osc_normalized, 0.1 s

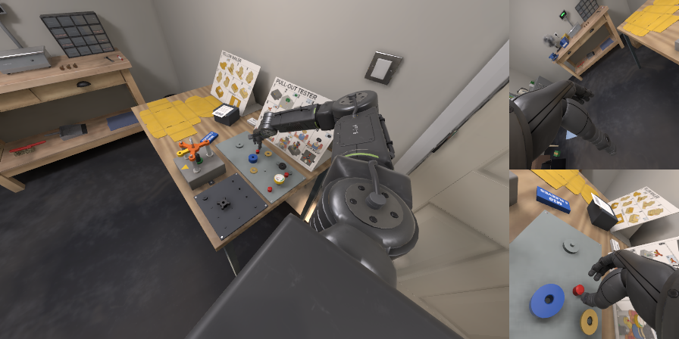R 519 -544 52, 0 0 -100, 87 -50 0, 30, tips 13 18 104, 20 61 105, 5 61 105, -8 34 56, -18 33 50. L 502 201 342, 0 0 -100, -100 0 0, 81, tips 13 10 103, 18 -89 104, 3 -90 105, -11 -90 102, -24 -88 86. Base. Head -48 49. Camera 106 -59 593, 44 -49 -75, -74 -67 0

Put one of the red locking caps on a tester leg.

[0.000, 0.000, 0.000, 0.000, 0.000, 0.000, 0.24, 0.000, 0.000, 0.000, 0.000, 0.000, 0.000, 0.000, 0.000, 0.000, 0.000, 0.000, 0.000, 0.000, 0.000, 0.000, 0.000, 0.000, 0.000, 0.000, 0.000, 0.000, -1.00, 0.000, 0.000, 0.000, 0.000, 0.000, 0.000, 0.000, 0.000, 0.000, 0.000, 0.000, 0.000, 0.000, 0.000, 0.000, 0.000, 0.000, 0.000, 0.000, 0.000]
